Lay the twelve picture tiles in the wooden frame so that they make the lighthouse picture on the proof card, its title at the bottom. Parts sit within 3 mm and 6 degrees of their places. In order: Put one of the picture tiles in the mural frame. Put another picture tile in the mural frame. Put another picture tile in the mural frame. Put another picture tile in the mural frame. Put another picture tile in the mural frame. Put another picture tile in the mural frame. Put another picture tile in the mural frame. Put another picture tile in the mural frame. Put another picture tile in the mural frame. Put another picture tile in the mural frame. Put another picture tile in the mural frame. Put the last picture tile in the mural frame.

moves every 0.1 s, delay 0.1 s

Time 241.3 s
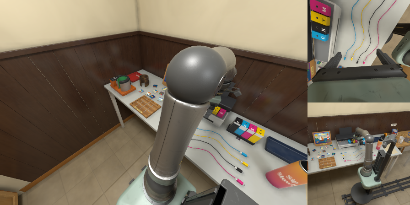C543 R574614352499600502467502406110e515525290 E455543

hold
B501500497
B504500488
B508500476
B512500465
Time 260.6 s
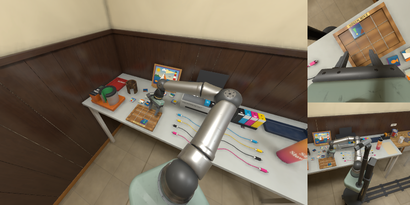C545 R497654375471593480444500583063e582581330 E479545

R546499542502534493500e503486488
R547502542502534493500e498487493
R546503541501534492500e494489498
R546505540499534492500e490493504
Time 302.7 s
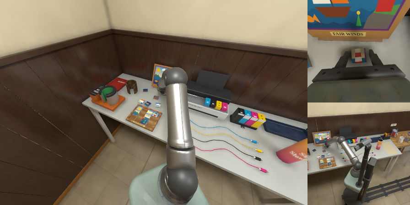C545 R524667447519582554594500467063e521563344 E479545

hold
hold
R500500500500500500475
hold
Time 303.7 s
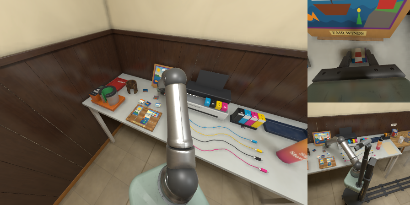C545 R524668447519582554594500467047e520564344 E479545

R491473475500501500500
R486474460500502500500
R482478449500502500500e480464464
R481485445500502500500e478468462
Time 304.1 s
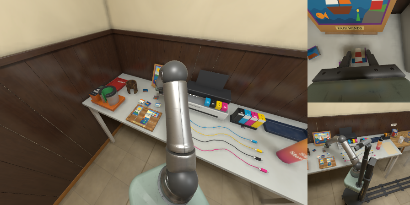C545 R519656434520581555594500466047e516552335 E479545

R480491443499503500500
R479495442499503500500
R480498442500503499500
R480500441500503499500
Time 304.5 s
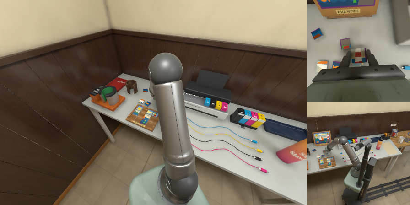C545 R511652408522582554593500462047e505539318 E479545

R479503441499503500500e486485466
R480506443e493488470
R482510446500502500500e493492474
R483512449500503500500e492495480
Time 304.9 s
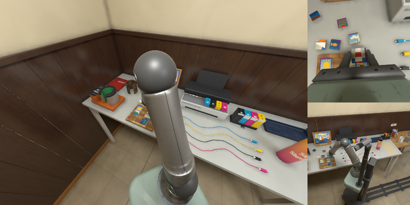C545 R502654383523582553591500459047e498533302 E479545

R487514461
R491515475
R495511487
R498506495
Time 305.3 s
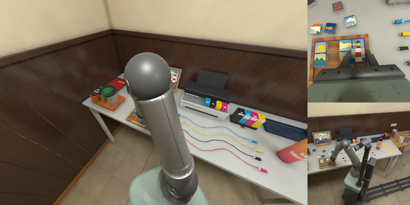C545 R497660368525582552590500457047e494532296 E479545

hold
hold
hold
R500502500500501500500
R500504500
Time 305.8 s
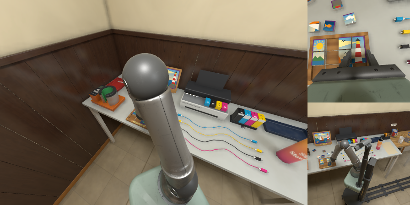C545 R496661367525582552590500457047e493532297 E479545

R500505501
R501505500
R500505500
R500504500
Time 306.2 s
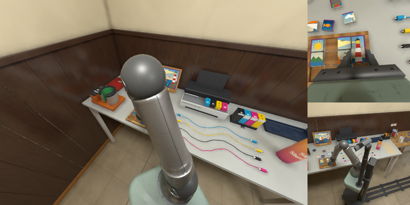C545 R497663367525582552590500456047e491534298 E479545

R500503500
R500502500
R500501500
hold
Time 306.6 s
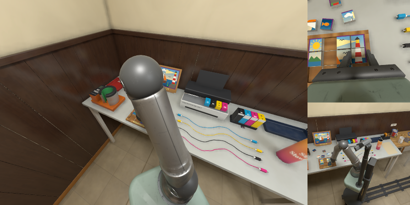C545 R496664367525582552590500456047e490534300 E479545

hold
R500500500500500500516
hold
hold
hold
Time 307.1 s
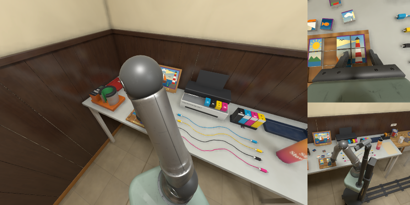C545 R496664368525582552590500456063e490535300 E479545

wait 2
R500493502
R502485507500499500500
R506479521500497500500
R510477537499495500500
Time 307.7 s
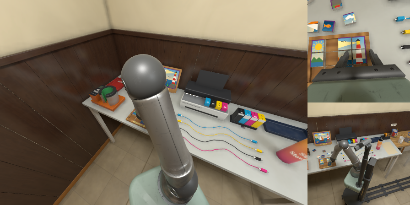C545 R497661369525582552590500457063e492533298 E479545

R512483548499493500500
R513492554500492500500
R514501555500492500500
R513506551500493500500
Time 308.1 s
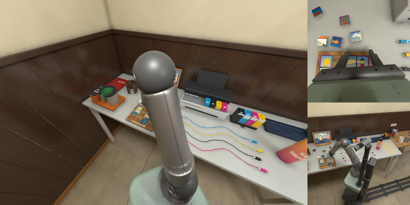C545 R501654386521582553593500464063e497534304 E479545

R510511539500494500500
R507514527500495500500
R503510514
R500505505
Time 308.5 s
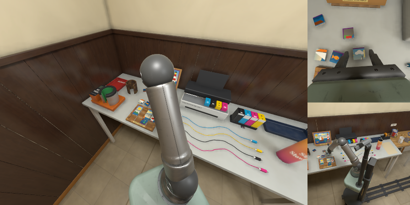C545 R507659406515582555597500474063e499540317 E479545

hold
hold
hold
R500505500
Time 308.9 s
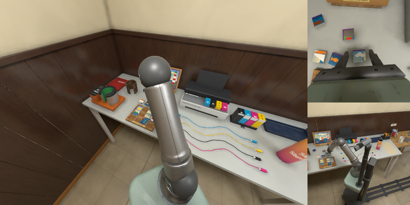C545 R507660408515582555597500475063e498542318 E479545

R500510500
R500513499e464515500
R500511499e456519497
R500508500e463519497
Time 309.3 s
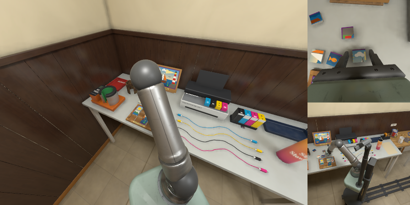C545 R507664408514582555597500475063e489546319 E479545

R500508500e475515499
R501507501e485511501
R500504501e491507501
R500502500e495503500
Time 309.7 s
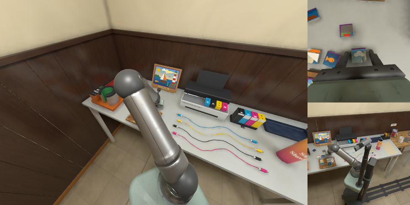C545 R507667408514582555597500475063e477552318 E479545

Re498501500
hold
hold
R500500500500500500475
hold
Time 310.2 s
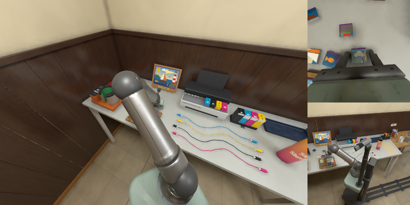C545 R507668408514582555597500475063e475553318 E479545

hold
hold
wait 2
R498491499501500500500
R495481497503501499500
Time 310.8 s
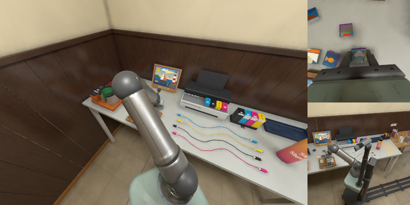C545 R507668408514582555597500475047e475553318 E479545

R487475491506503498500
R477474485509505497500
R466480478509507497500
R460488475506508498500
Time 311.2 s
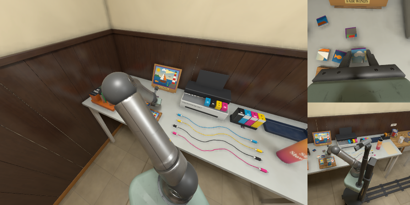C545 R501658404519577561596500471047e469550306 E479545

R462498477499508500500
R466505479493507503500
R474510484491505504500
R480513488492504504500
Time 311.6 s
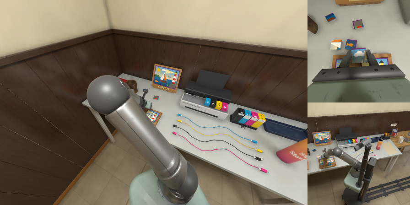C545 R486656395526575560592500461047e471544298 E479545

R489510495495502503500
R496506498
R499503499
hold
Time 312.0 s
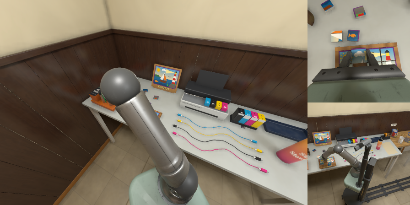C545 R479660390525582551590500456047e475543303 E479545

hold
R500502500
R500504501
R500505501
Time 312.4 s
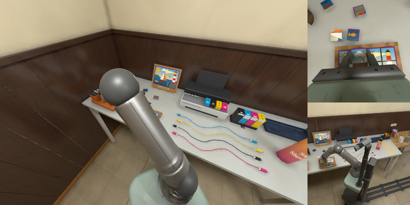C545 R479661390525582551590500457047e475544303 E479545

R501505500
R500505500
R500505500
R500503500
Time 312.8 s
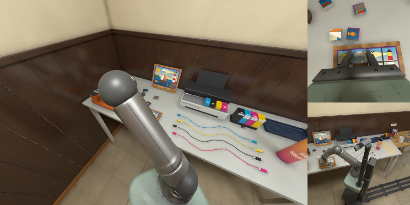C545 R479664390525582551590500457047e473545303 E479545

R500502500
hold
hold
hold
R501500500500500500516
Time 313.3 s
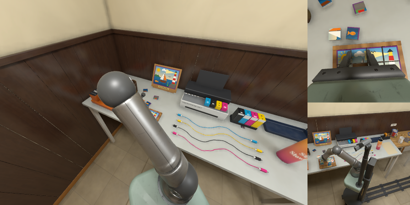C545 R479665390525582552590500457047e472546304 E479545

hold
hold
hold
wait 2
R501491503
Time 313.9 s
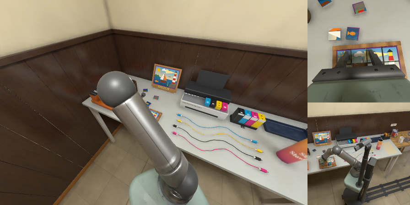C545 R479665390525582552590500457063e472546304 E479545

R504482507499499500500
R511477519499497501500
R518478532498496501500
R523484539497495501500
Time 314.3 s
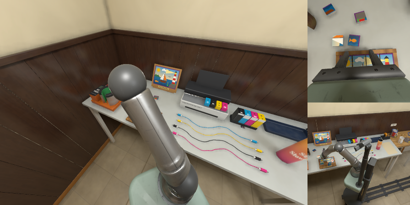C545 R482657396523583551591500459063e480542306 E479545

R525490543497494501500
R525496545497493501500
R525501545497493501500
R525505543498494501500
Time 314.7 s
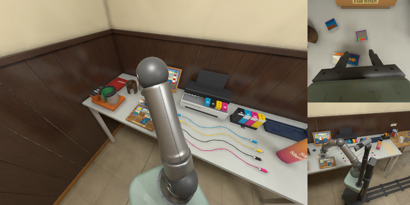C545 R493653416517586549595499468063e496543319 E479545

R523510539498494501500
R518513530498495501500
R512514520499497501500
R505511510
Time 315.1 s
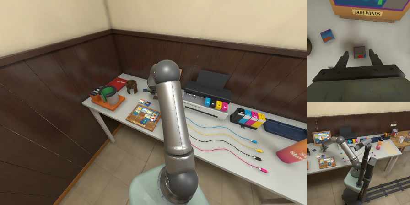C545 R502658431512588547597500475063e508550332 E479545

R502507503
R500502500
hold
hold
hold
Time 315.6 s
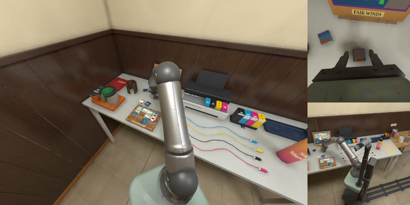C545 R503660433512588547597500476063e510553335 E479545

R500504500
R500508500
R500511500
R500511500
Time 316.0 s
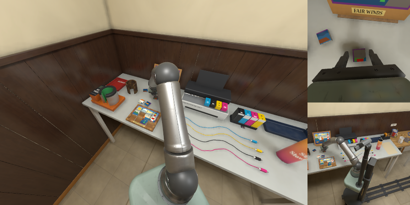C545 R503663433512587547597500476063e509554336 E479545

R500511500
R500510500
R500507500
R500505500
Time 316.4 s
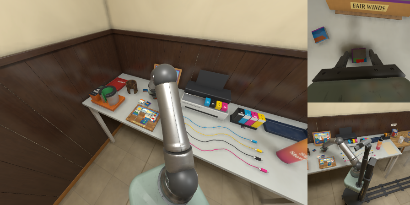C545 R503667433512587547597500476063e508556338 E479545

hold
hold
R500499500500500500475
hold
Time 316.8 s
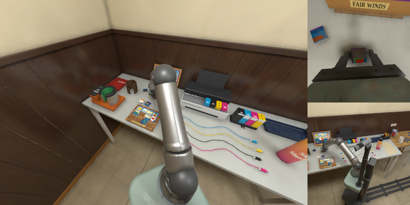C545 R503668433512588547597500476061e507557338 E479545

hold
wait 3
R499490497500496500500
R498480492500490500500
R496476482499480500500
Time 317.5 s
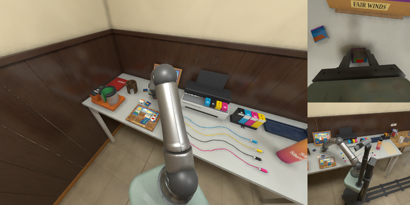C545 R503666432511588547598500478047e509556337 E479545

R494479473499470500500
R493482468500465500500
R492487467500464501500
R491491467499464501500e571502488
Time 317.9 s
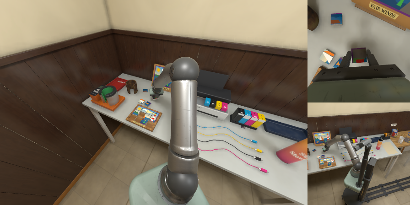C545 R501658423495588548599499512047e527546329 E479545

R492492466500463501500e573511489
R492494464500461501500
R492495463500460501500
R492496463500460501500
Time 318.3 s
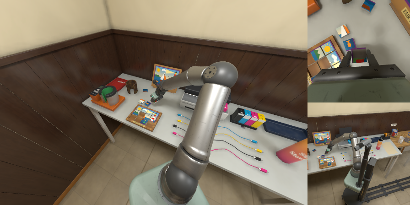C545 R497654406468588535573499569047e556550324 E479545

R492497462500460500500
R493499460500459500500
R493501460499459501500
R494502460499459501500e522536509
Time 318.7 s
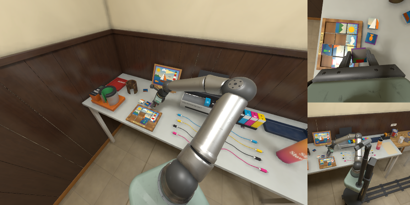C545 R494653391455588514527499596047e577563322 E479545

R494503460499459500500e513532512
R494504459499458500500
R495506460499458500500
R495508462500460500500
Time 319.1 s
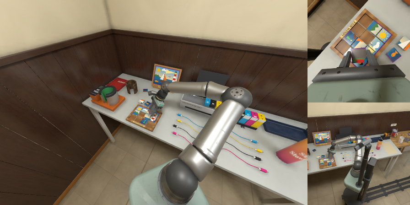C545 R491654371456588480458500591047e583577327 E479545

R496509464500463500500
R497511470500469500500e490514516
R498512478500477500500e492513513
R499510488500487500500e494510509
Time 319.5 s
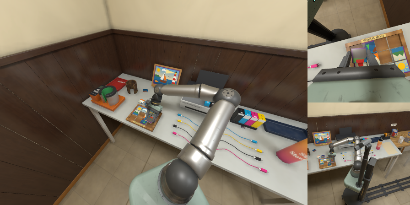C545 R490658356474588460416499554047e580583334 E479545

R499506495500495499500
R500503499
hold
hold
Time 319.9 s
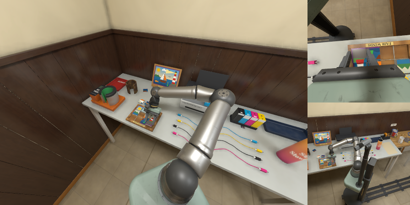C545 R489661353479588457410500543047e578585336 E479545

R500502500
R500504500
R500505500
R500506500
